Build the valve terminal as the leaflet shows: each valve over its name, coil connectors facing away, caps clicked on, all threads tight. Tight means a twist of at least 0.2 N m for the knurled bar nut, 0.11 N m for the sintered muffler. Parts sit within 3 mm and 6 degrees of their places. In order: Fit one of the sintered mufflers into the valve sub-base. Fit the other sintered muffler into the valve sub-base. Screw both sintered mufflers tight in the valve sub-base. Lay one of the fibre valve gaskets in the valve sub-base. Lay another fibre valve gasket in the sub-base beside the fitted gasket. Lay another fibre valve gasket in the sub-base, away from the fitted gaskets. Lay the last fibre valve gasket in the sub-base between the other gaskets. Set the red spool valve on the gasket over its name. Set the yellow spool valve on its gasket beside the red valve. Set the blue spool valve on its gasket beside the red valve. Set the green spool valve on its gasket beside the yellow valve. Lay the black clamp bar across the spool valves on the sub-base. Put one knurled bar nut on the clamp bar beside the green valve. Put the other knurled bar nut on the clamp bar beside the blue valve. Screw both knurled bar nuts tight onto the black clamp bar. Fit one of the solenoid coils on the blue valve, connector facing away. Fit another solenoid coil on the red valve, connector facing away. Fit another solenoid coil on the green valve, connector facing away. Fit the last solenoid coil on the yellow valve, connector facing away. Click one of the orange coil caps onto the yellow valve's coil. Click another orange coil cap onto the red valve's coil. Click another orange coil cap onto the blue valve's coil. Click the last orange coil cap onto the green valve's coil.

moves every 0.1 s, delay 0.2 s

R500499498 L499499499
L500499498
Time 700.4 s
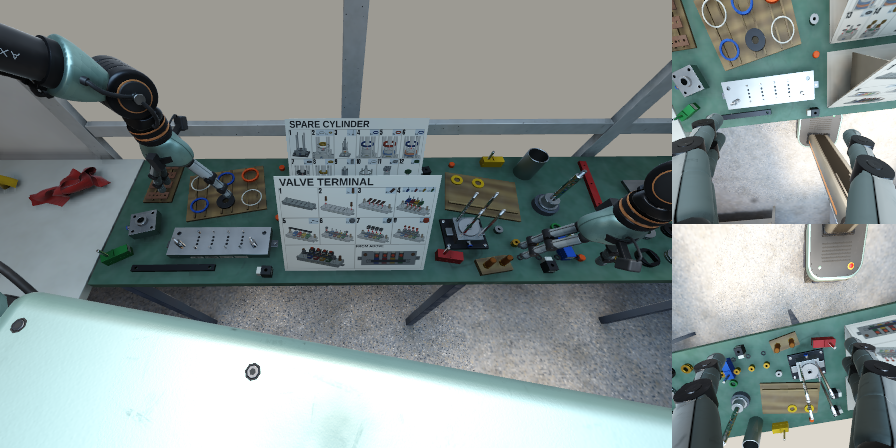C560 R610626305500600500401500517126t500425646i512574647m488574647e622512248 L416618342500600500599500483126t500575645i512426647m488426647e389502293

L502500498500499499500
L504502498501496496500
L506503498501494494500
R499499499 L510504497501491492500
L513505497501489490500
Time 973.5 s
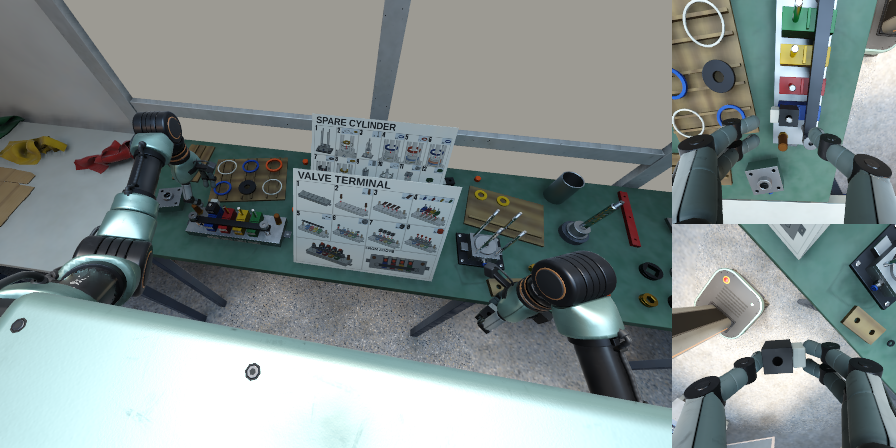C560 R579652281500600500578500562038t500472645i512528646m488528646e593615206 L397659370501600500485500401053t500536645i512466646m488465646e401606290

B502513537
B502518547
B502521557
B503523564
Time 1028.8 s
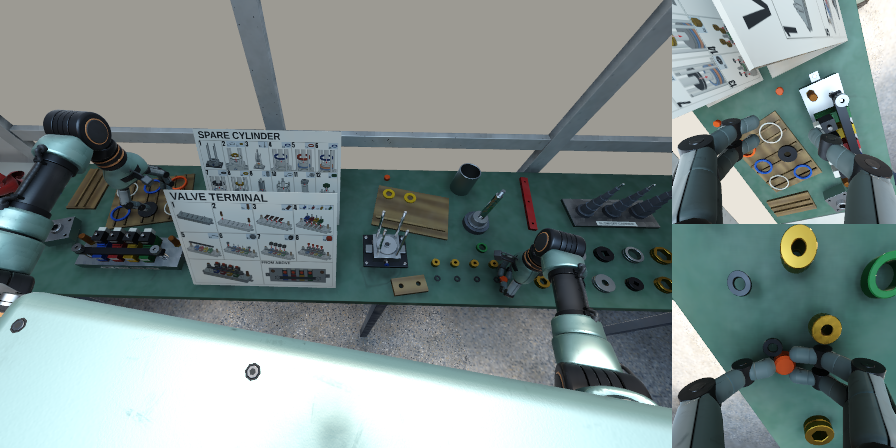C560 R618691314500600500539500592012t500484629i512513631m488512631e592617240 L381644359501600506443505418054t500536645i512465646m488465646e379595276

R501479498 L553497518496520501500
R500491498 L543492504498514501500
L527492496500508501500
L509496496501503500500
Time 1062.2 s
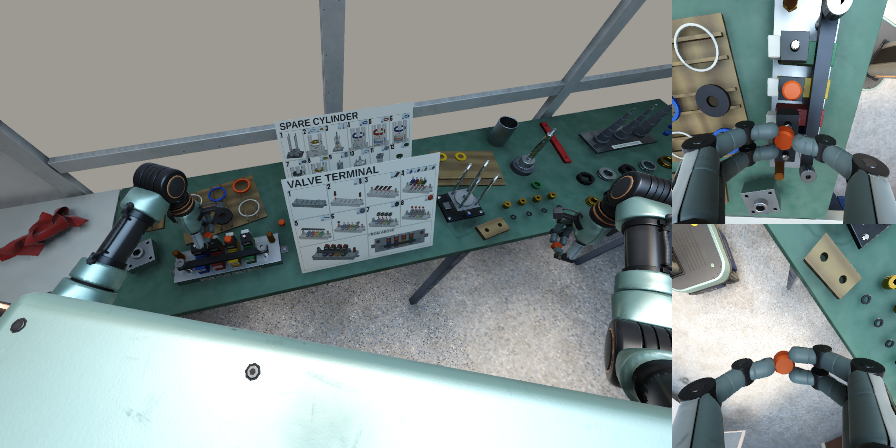C560 R639661325500600500539500592012t500483630i512513631m488512631e604603253 L406665335500600500523500403012t500516629i512487631m488488630e386609258

hold
hold
hold
L500495499501501500500
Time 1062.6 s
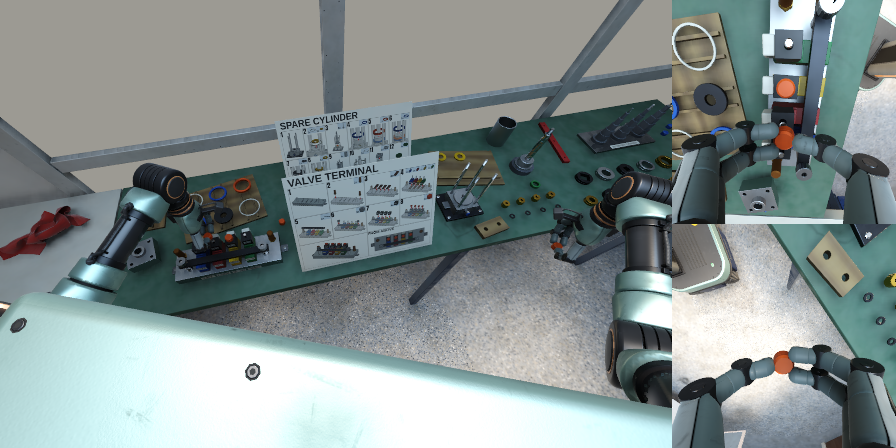C560 R639661326500600500539500592012t500483630i512512631m488512631e604604254 L406665336500600500523500403012t500517629i512487630m488488630e386610259

L500491498502502501500
hold
R500499498
L499499500
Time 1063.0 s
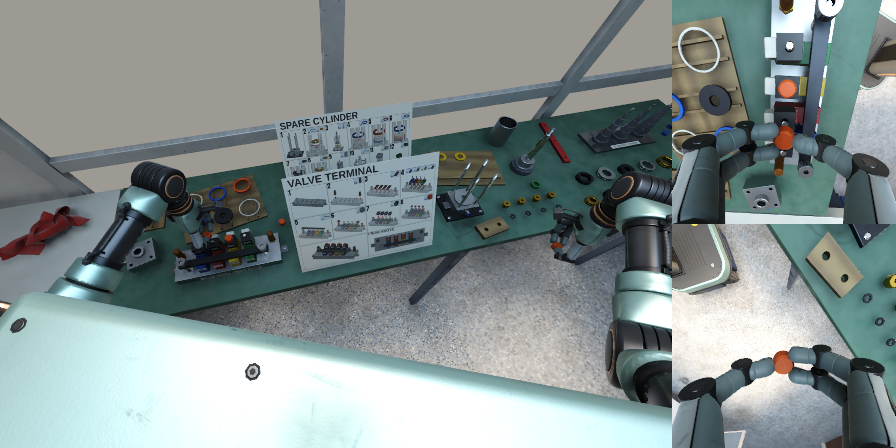C560 R639661326500600500539500592012t500483630i512512631m488512631e604604254 L406663336499600502522502402012t500517629i512487630m488488630e385609259

hold
hold
hold
L500508498501500499500
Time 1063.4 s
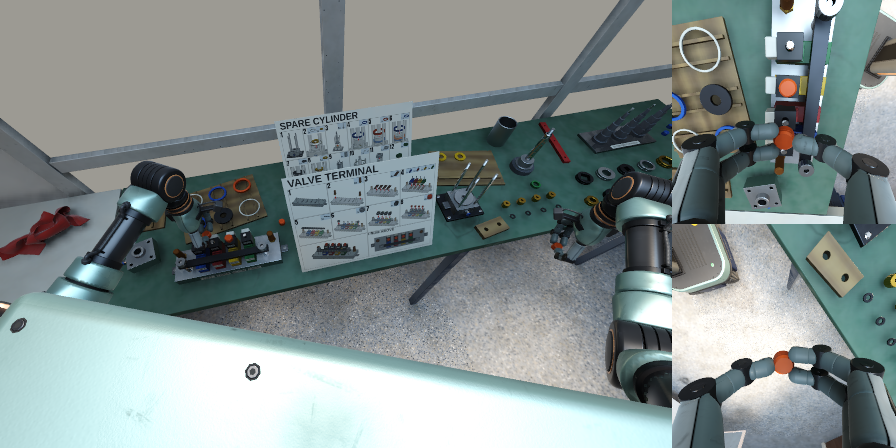C560 R639661326500600500539500592012t500483630i512512631m488512631e604604254 L406663336499600501522502402012t500517629i512487630m488488630e385609258

L500516498
L500516498
L500512499
L500509499
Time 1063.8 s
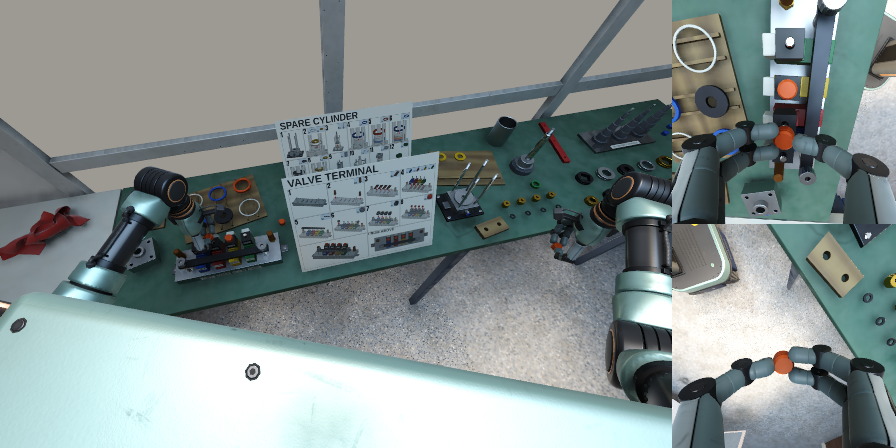C560 R639661326500600500539500592012t500483630i512512631m488512631e604604254 L406668336500600502522502402012t500517629i512487630m488488630e387610257

L500508499501500500500
hold
hold
hold
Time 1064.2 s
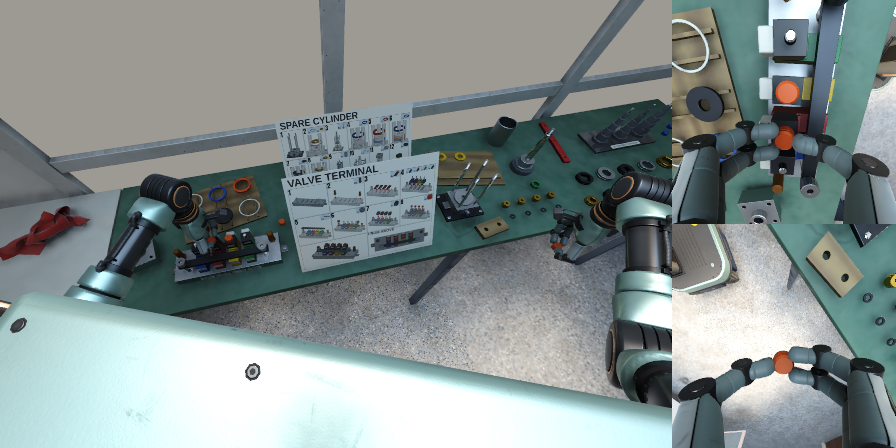C560 R639661326500600500539500592012t500483630i512512631m488512631e604604254 L406672336500600503522503402012t500517630i512487630m488488630e388612257

L500501499t500490495i500510494m500509495
L500503499t500482490i500516490m500515491
L500506499t500477484i500521486m500519487
Rt500505497i500495497 L499508499
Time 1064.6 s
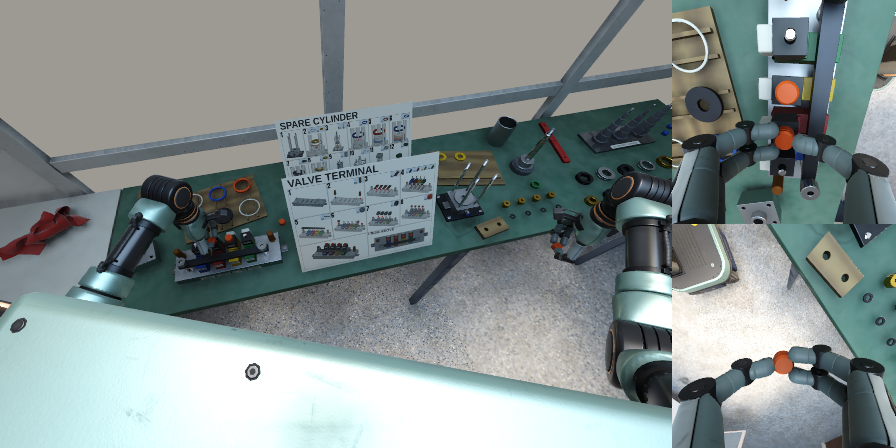C560 R639661326500600500539500592012t500483630i512512631m488512631e604604254 L406672336500600503522503402012t500517630i512487630m488488630e389612256

L499512499t500476484m500520487
L499516499t500476482i500521488m500519488
L500516499
L499514499
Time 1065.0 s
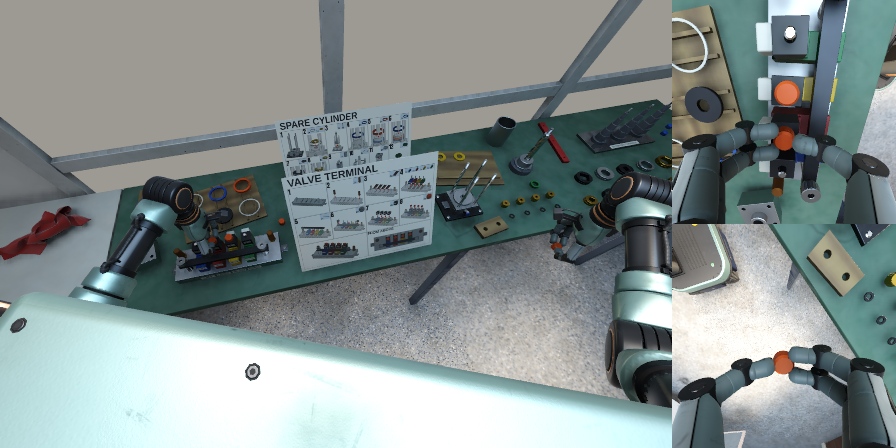C560 R639661326500600501539500592012t500483630i512513631m488512631e604604256 L406673338499600504521504402012t500516629i512487630m488488629e389613258

L499509499
L500504499
L500499499
L500496499
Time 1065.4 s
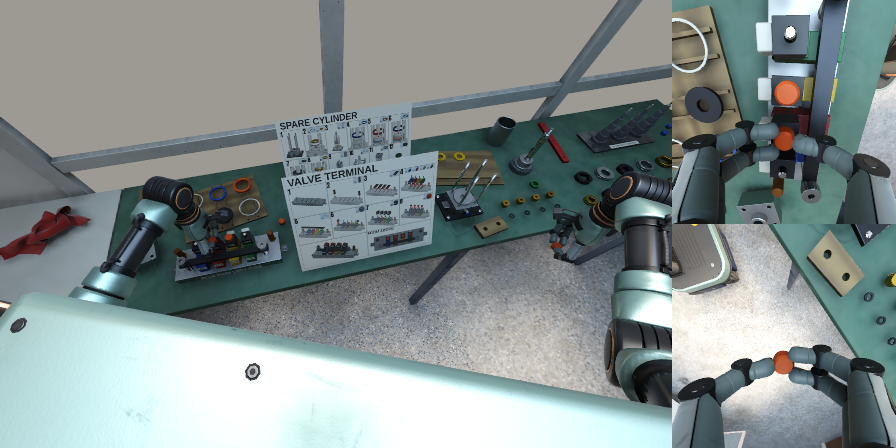C560 R639661326500600500539500592012t500483630i512513631m488512631e604604255 L406673337499600503521503402012t500516629i512487630m488488629e389612258

L500496499
hold
hold
hold
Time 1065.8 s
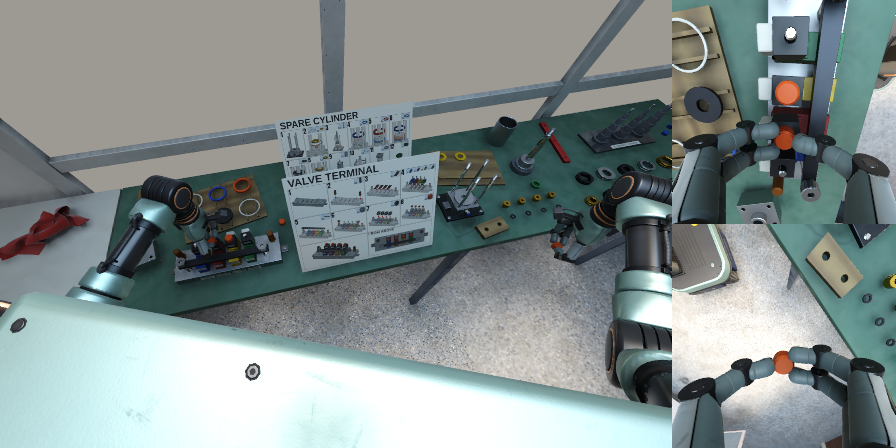C560 R639660326500600500539500592012t500483630i512513631m488512631e605603254 L406672336500600503522503402011t500516630i512487631m488489630e389612256

L500498499t500481487i500516490m500515491
L500499499t500493496i500506497m500506497
Lt500501500i500499500m500499500
Lt500502500i500498500m500498500
Lt500504500i500496500m500496500
L500498500500499500500t500504500i500495500m500495500
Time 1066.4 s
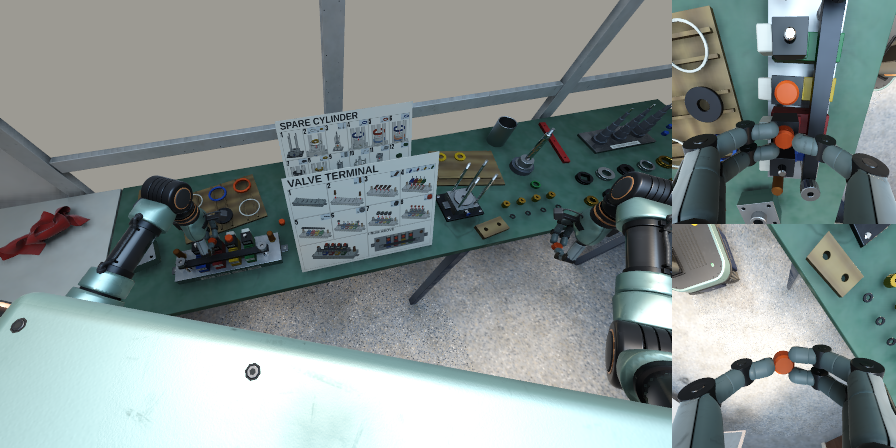C560 R639661326500600500539500592012t500483630i512513631m488512631e604604254 L406672336500600503522503402014t500518630i512486631m488488631e389612256

L503488500500495500500t500507500i500493500m500492500
L509478503500491500500t500502500i500497500m500496500
L524483513499490500500t500502500i500496500m500495500
L541494523499491499500
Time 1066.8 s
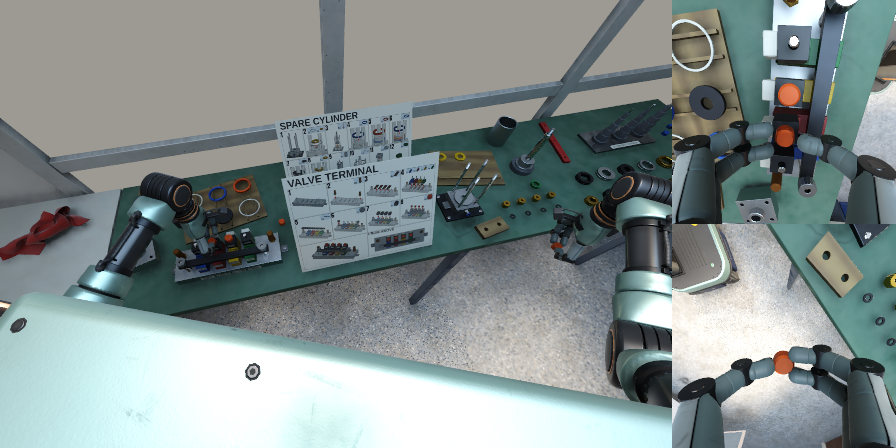C560 R639661326500600500539500592012t500483630i512513631m488512631e604604254 L408667337499600503528503404026t500523630i512480631m488481631e389612258

L551501529499494499500i500498499
L550504531499497500500
L548510531499498501500
L544516529499497500500
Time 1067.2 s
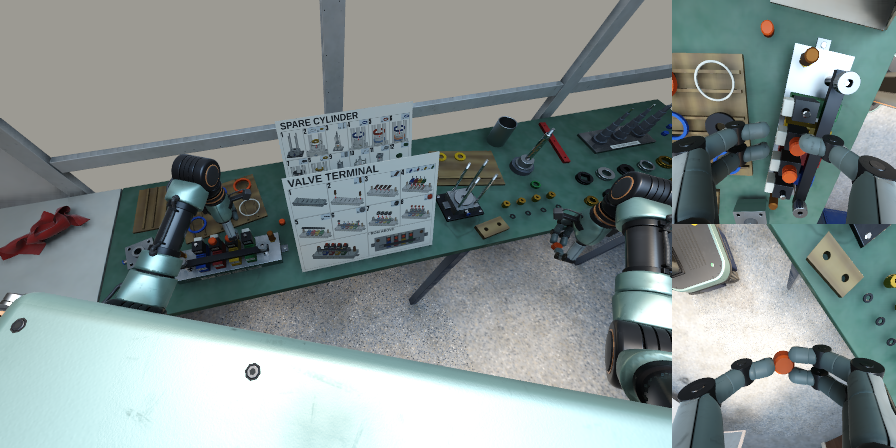C560 R639661326500600500539500592012t500483630i512513631m488512631e604604254 L427667348500600501537501407029t500524630i512478631m488478631e413621270

L538525527500497500500
L532532526501498500500
L524530520501498500500
L517523515
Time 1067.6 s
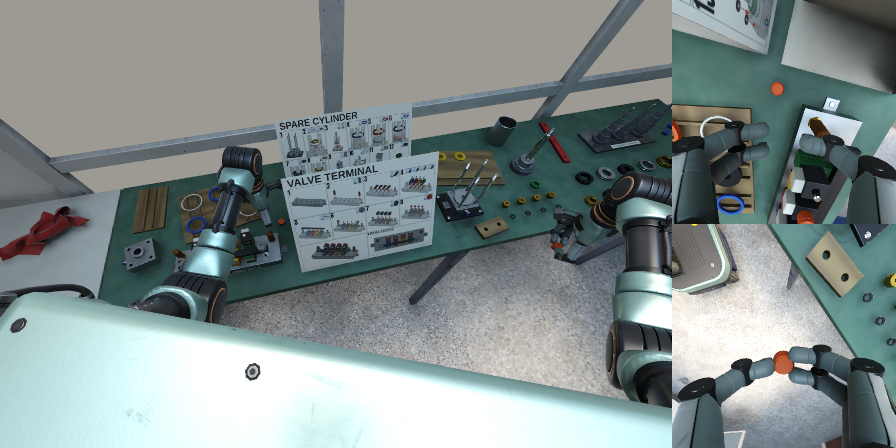C560 R639661326500600500539500592012t500483630i512513631m488512631e604604253 L444678361500600500541500409029t500524630i512478630m488478631e433620282

L508513508
L501503501
hold
hold
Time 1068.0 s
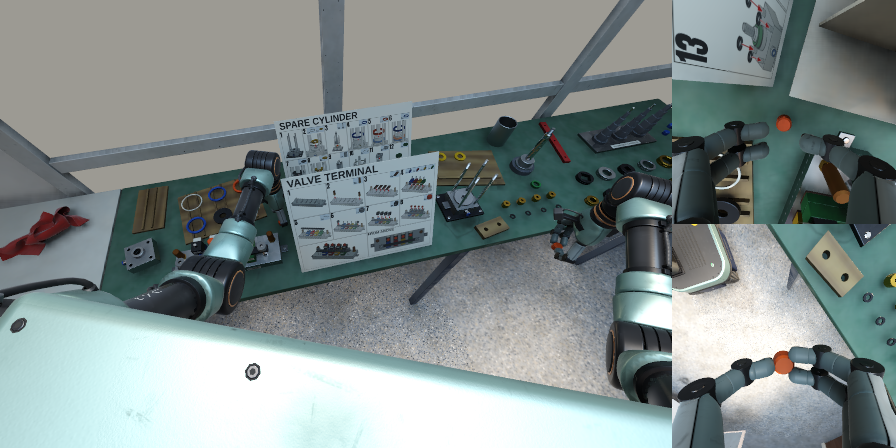C560 R639661325500600500539500592012t500483630i512513631m488512631e604604253 L449684365500600500542500409029t500524630i512478630m488478631e438617286

hold
hold
hold
L498500500
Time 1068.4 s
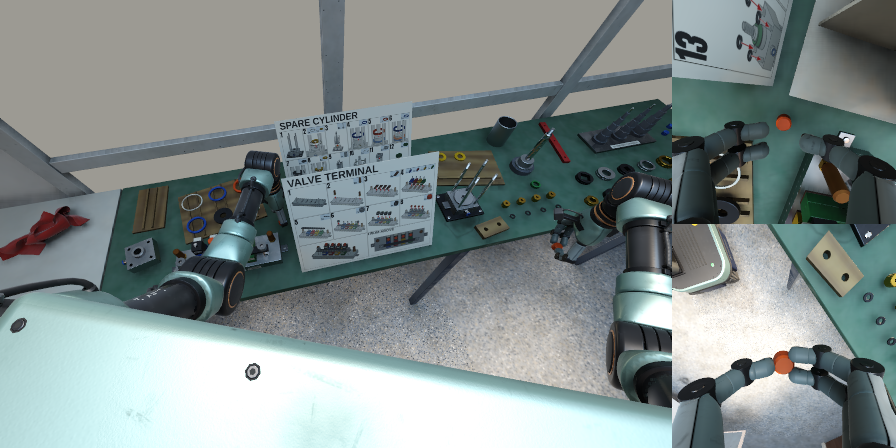C560 R639661325500600500539500592012t500483630i512513631m488512631e604604253 L449684365500600500542500409029t500524630i512478630m488478631e438618286

hold
hold
hold
L499508498
L499517498500499500500
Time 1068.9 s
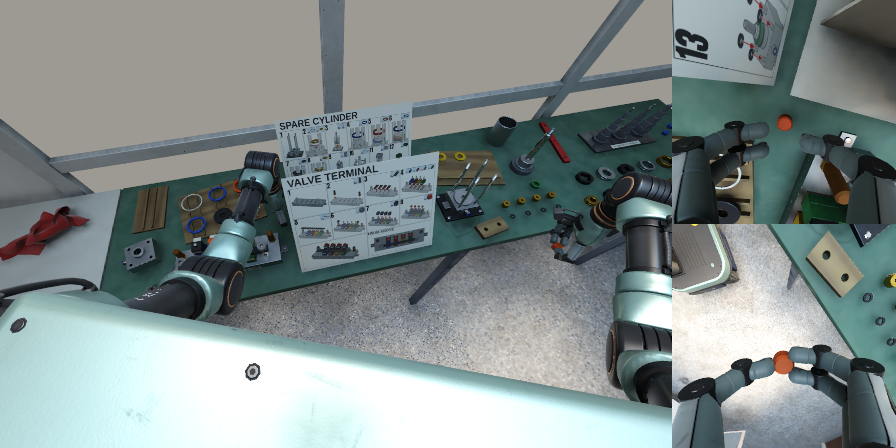C560 R639661325500600500539500592012t500483630i512513631m488512631e604604253 L449684365500600500542500409029t500524630i512478630m488478631e438618286

L499522498
L499520499t500494499i500504500m500505499
L499514499i500505500
L499505499t500495500i500505500m500505500
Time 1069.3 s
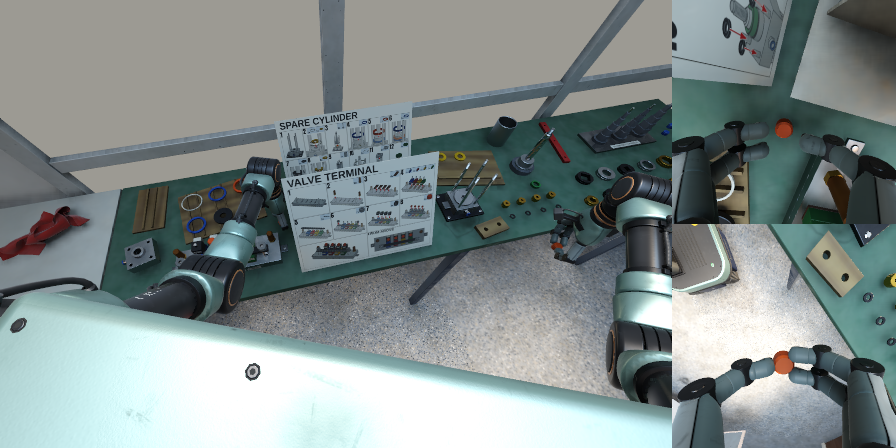C560 R639661325500600500539500592012t500483630i512513631m488512631e604604253 L449692365500600500543500410029t500524630i512478630m488478631e438617287

L499501499t500497500i500505500m500505500
Li500505500m500505500
Lt500498500i500505500m500505500
Lt500497500i500505500m500505500
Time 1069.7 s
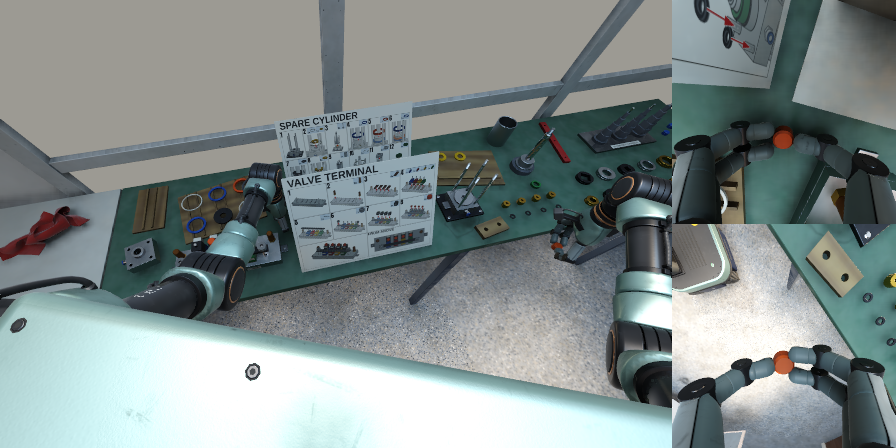C560 R639661325500600500539500592012t500483630i512513631m488512631e604604253 L449695365500600500543500410016t500517630i512484630m488484630e438616288

Lt500501500i500500499m500505500
Lt500499499i500501499m500501499
Lt500497497i500502498m500501498
Li500503499m500501498
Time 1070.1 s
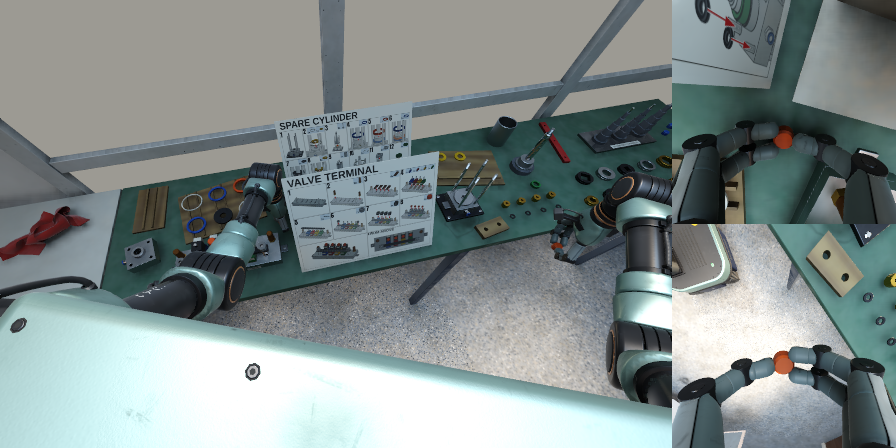C560 R639661325500600500539500592012t500483630i512513631m488512631e604604253 L449694365500600500543500410013t500518630i512487631m488488631e438616288

L499497499i500502499m500501499
L496486498t500497499i500503499m500502499
L491474497500501500500
L478466493500503500500
